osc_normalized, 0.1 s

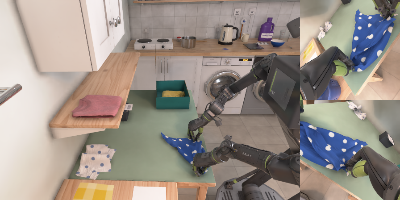R 455 -40 837, 0 0 -100, 99 11 0, 0, tips 14 38 124, 21 50 126, 5 51 125, -12 47 122, -28 49 109. L 456 184 835, -1 1 -100, -91 41 1, 0, tips 15 -39 125, 21 -50 126, 5 -48 125, -12 -47 122, -27 -49 109. Base. Camera 648 851 1625, 6 -86 -51, -100 -5 -3

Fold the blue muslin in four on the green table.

[0.003, -0.001, 0.001, 0.000, 0.000, 0.000, 1.00, 0.000, 0.000, 0.000, 0.000, 0.000, 0.000, 0.000, 0.000, 0.000, 0.000, 0.000, 0.000, 0.000, 0.000, 0.000, 0.000, 0.000, 0.000, 0.000, 0.000, 0.000, 1.00, 0.000, 0.000, 0.000, 0.000, 0.000, 0.000, 0.000, 0.000, 0.000, 0.000, 0.000, 0.000, 0.000, 0.000, 0.000, 0.000, 0.000, 0.000]
